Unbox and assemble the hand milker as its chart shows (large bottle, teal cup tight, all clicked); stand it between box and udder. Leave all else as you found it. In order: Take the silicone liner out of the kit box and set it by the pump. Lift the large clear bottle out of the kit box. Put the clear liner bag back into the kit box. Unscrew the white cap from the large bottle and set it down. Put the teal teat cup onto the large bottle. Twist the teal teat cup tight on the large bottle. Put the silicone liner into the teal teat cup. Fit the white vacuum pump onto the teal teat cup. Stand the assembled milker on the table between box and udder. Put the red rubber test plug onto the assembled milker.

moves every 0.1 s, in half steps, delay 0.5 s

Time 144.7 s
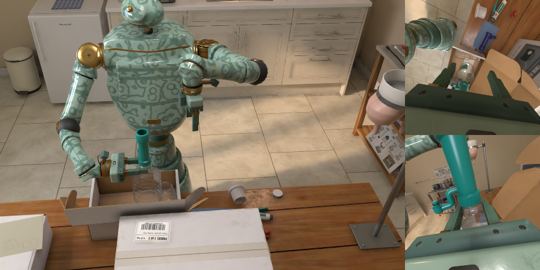C539 R453751517599500511512500401044e364753575 L496711528500600499529500404074e552680568

L589524524501466497500
L571540519501466497500
L553558513502464499500
L530578508500462500500
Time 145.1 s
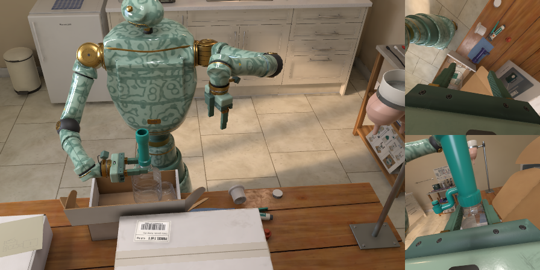C539 R453751517599500511511500401044e364753575 L518713534499600500552500414074e568681582

L512592503500462500500
L503600501499462498500
L500602500499460498500
L500602500498462501500
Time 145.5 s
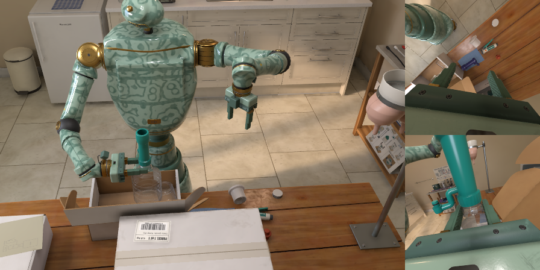C539 R453751517599500512512500401044e364753575 L537719538500600500572500430074e577685595

L501604502498462501500
L501604502500460500500
L498604501500460500500
L497604499498462501500
